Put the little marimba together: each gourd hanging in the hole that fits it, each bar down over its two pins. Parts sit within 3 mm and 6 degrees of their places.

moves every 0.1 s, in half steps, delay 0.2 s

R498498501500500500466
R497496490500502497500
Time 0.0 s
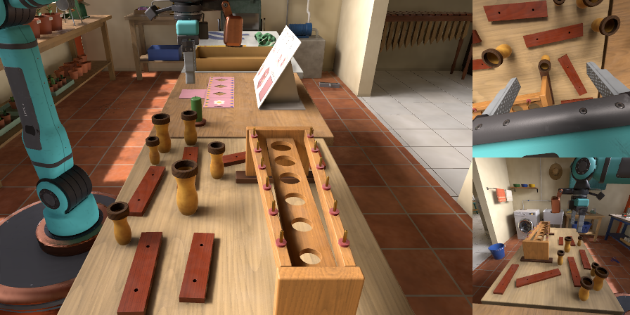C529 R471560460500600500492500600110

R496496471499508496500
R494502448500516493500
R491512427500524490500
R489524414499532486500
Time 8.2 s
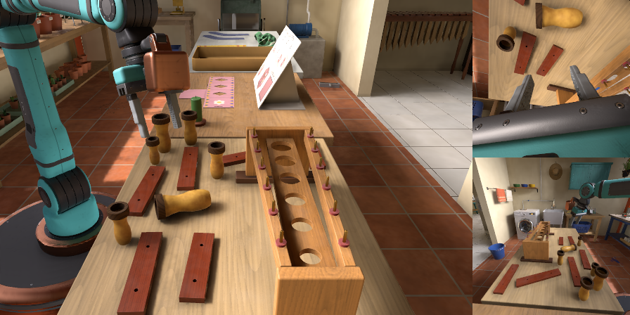C529 R458575402521594474577500563060

R398588448
R411584453
R436576463
R461562474
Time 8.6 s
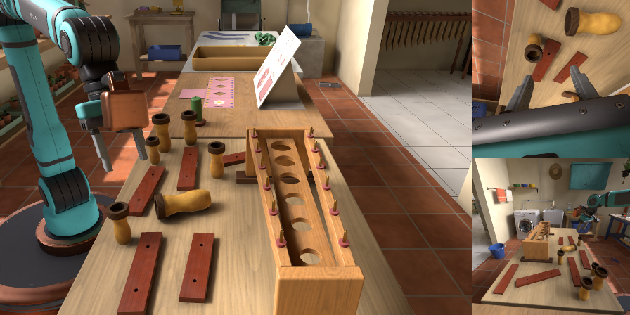C529 R442589394521594474578500563060

R484544485
hold
R499510498
hold
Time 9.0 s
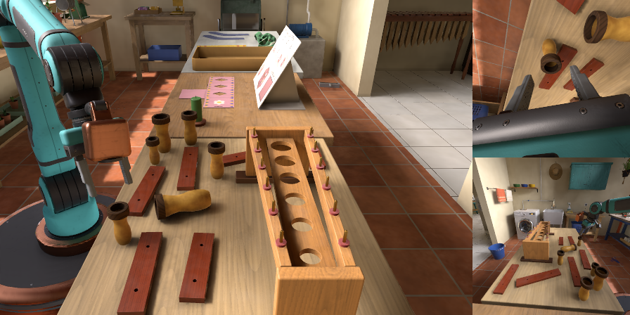C529 R438597390521594474578500563060

hold
hold
R502512499499500498500
R505528494
R509542489
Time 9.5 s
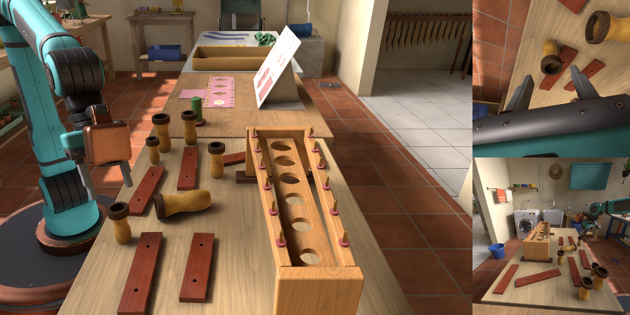C529 R438598390521594473578501563060

R509546489
R507538490
R505528494
R502516496
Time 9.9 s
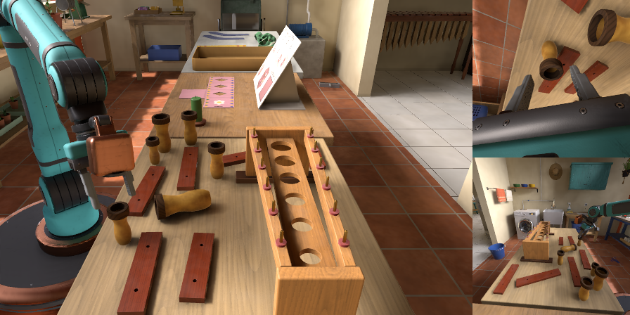C529 R439604388521594473578500563060

hold
R498502501
hold
hold
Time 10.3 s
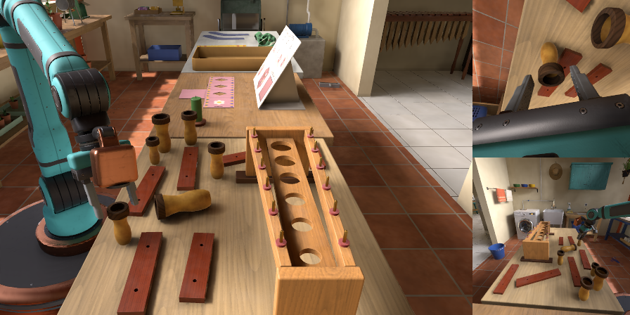C529 R440607387522594473578500563060

hold
R498498501502500499460
R498498501502500499460
R498498501500500500460
R498496501500500500490
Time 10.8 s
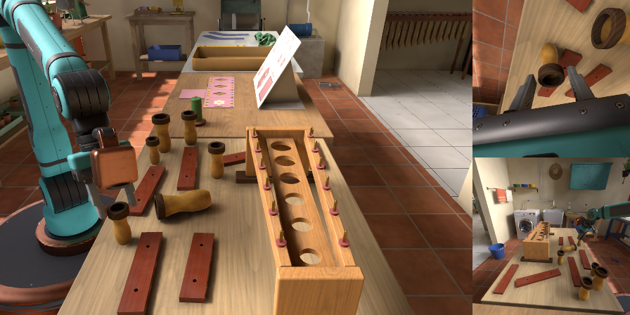C529 R440608387522594473578500563040

R498494501500500500490
R498482501500500500490
R503466500
R522444496500498500500
